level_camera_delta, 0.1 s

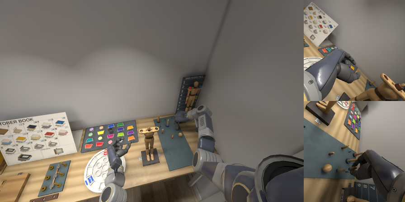R 200 718 527, 5 94 34, -99 0 13, 0, tips 15 38 124, 16 57 125, 7 45 63, -10 43 56, -22 42 51. L -134 557 293, 44 34 83, 88 0 -47, 17, tips 15 -24 124, 15 -69 126, 6 -43 75, -10 -40 66, -22 -39 60. Base. Camera 1634, 0 69 73, 100 0 0

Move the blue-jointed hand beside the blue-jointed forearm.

R502502505501500500500t501513495i502488495m500499500r500499500l501499501 L500500500500500500501t500500500i500500500m500500500r500500500l500500500 B500500500
